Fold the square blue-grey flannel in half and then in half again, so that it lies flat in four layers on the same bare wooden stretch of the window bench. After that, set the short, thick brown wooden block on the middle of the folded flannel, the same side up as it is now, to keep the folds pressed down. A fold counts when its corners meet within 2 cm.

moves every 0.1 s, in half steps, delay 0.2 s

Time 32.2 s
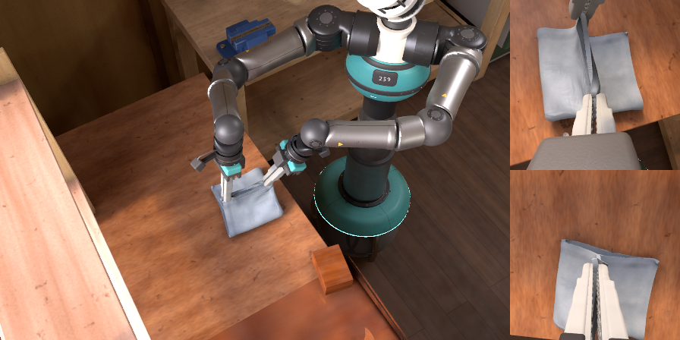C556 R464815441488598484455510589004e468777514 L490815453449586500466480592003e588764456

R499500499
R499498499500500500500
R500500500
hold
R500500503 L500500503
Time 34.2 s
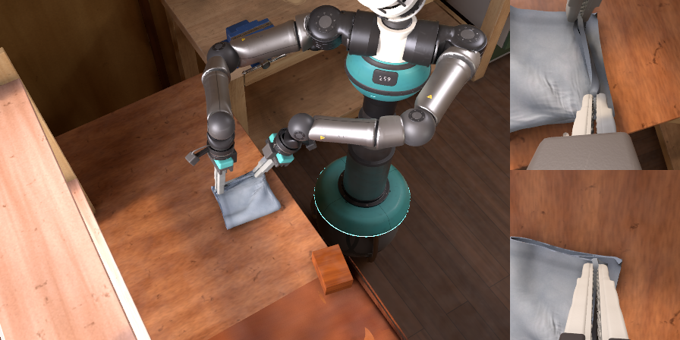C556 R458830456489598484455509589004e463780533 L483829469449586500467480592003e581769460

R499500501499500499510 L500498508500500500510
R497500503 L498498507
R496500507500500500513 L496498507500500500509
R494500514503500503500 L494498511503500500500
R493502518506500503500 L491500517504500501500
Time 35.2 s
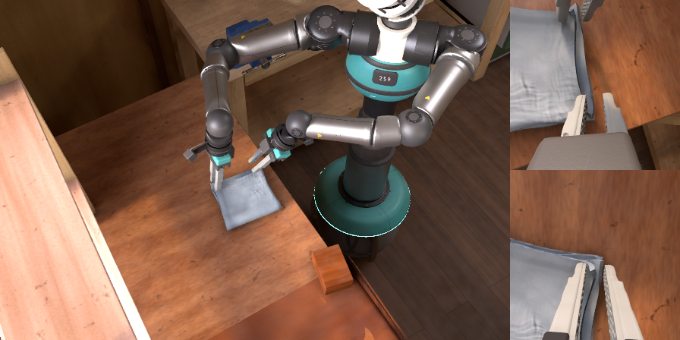C556 R455830462486598490455503589020e462779535 L481829475447584506468474591018e579771461

R506476497503488500500 L501476504
R523454483500478497500 L511458500e509468492
R539438468499470496540 L521446499500500497500
R552442456499466496540 L533446496500502494500
R559452449497464497540 L540452495499502493500
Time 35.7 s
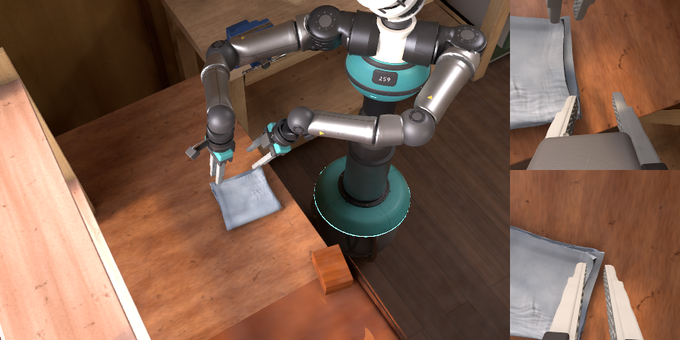C556 R457823462485599494445497584020e462778532 L481822478445583511471468590040e581770460

R567466440497464497540e516486442 L545462495497500494500
R573474437497464497540e521484438 L551468495499500493500
R576480435497464497500e526490435 L555474494499502493500
R577486430496464499500e531496437 L555478494497502491500
R579492429494466500500 L558482494497502491500
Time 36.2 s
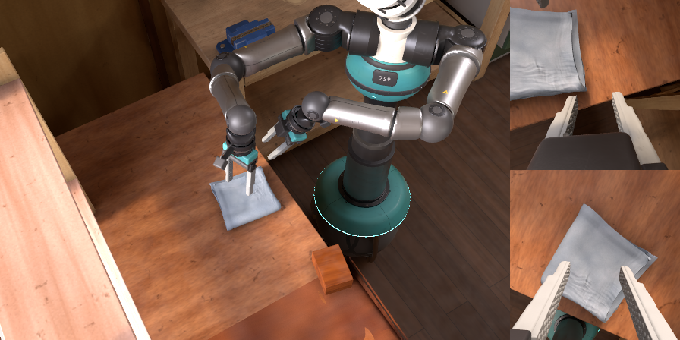C556 R475812446492599488420501560062e466775517 L493810476450586510469471591040e588761456

R579496432494466500500 L558484494497502491500
R579496429494466500500 L558488494499502490500
R579498429494466500500 L558490494499502490500
R580500431494466500500 L558490494497502491500
R579502432493466501500 L559490495497502491500e540480495
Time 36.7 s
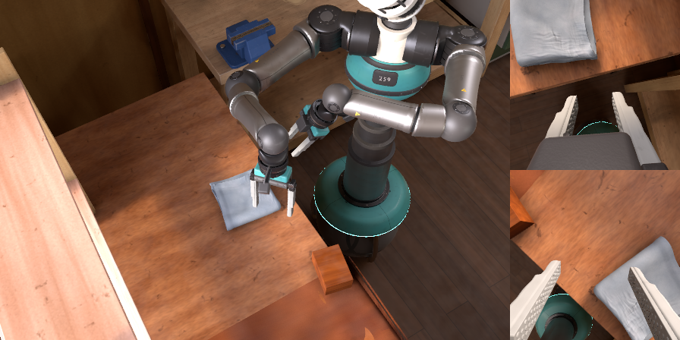C556 R497810427497598482405503531080e477774499 L509806475457590509469476592040e599756452

R577504430492466500500 L561492494497502491500
R576506432492464500500 L560494492497502491500
R573510435491464503500 L558492494499502490500
R569514439490466504500 L557490495499502490500
R559518449490470501500 L554490495497502491500
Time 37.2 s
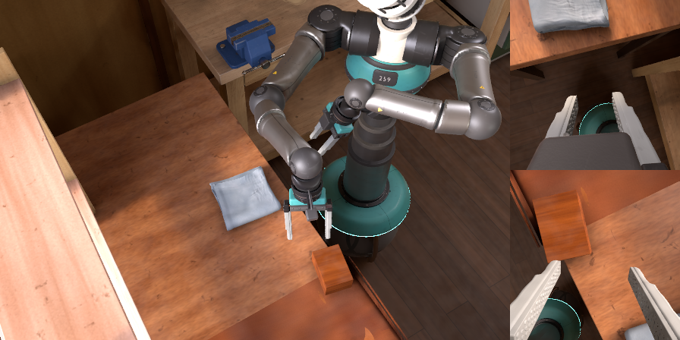C556 R518811408504597476400503497080e493772485 L526804473464593507468480593040e611752451

R547522460493474501500 L548490495499500493500
R532522472493480501500 L535490496499500493500
R517518483494486503500 L525492498
R504510493
R503502497499498499500 L504498499
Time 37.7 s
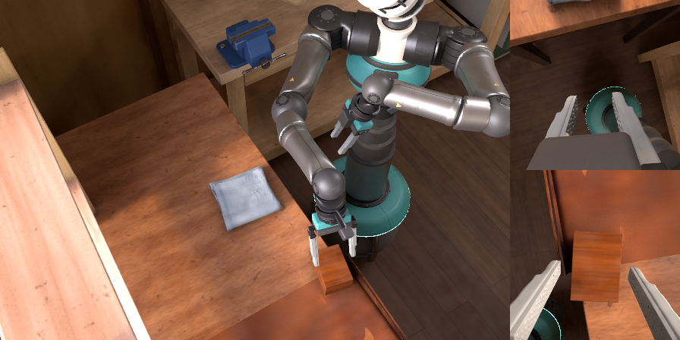C556 R531817397508595471404500473080e506772477 L538801472471595506468484593040e621750451

L500500500
R499500501500500500500
hold
hold
R497508497
R496518496
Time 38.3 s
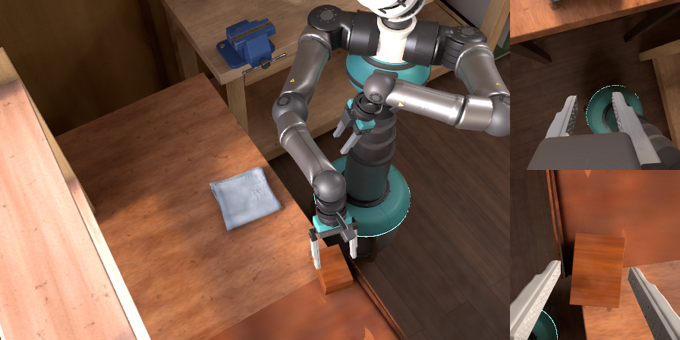C556 R532817396509595471404500471080e507773477 L539800471471595506468484593040e622749451

R497534497
R496546499
R496550499
R499544499
R503534500
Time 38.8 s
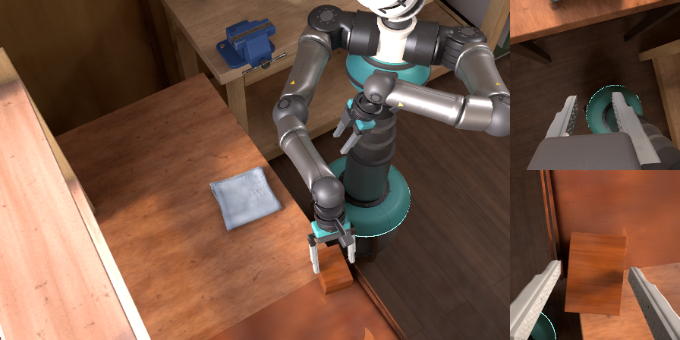C556 R531824396509595471404500471080e507776477 L539800472471595506468484593040e622749451

R501522501
R500512500
hold
hold
hold
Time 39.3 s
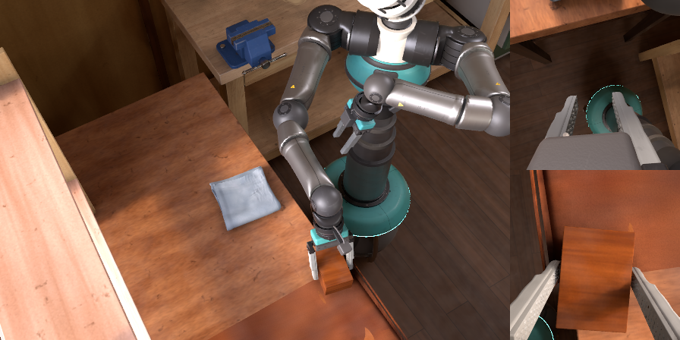C556 R531832396509595471404500471080e507780478 L539800472471595506468484593040e622749451

R500500500500500500480
hold
hold
hold
R499490501
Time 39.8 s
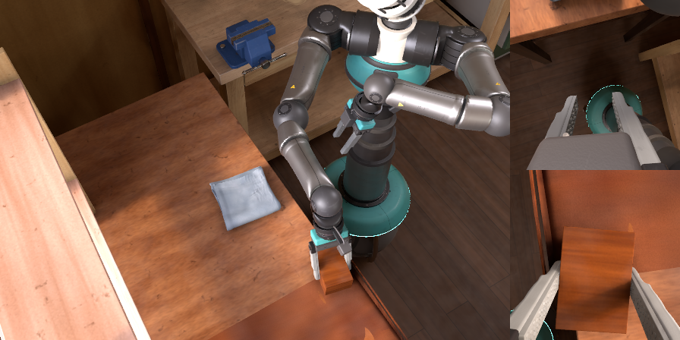C556 R531832396509595471404500471070e507780478 L539800472471595506468484593040e622749451

R497472503
R486448514500500500500
R467430535
R448432553501498499500
R435446565503496500500
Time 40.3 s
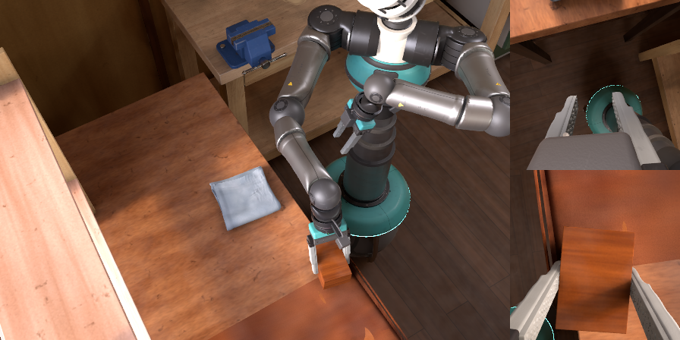C556 R530827397508595471404500471070e505778479 L539800471471595506468484593040e622749451

R430464574503496500500
R427476577500496500500
R425488578500496500500
R424492579501496499500
R424496579503494500500
